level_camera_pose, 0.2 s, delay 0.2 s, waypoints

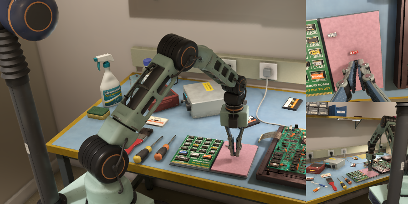R 213 940 1344, 0 100 0, 96 0 -28, 7. Base. Camera 1815, -5 46 89, 99 10 0
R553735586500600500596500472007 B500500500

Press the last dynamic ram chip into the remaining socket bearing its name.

R553735586500600500547500411000 B499500500
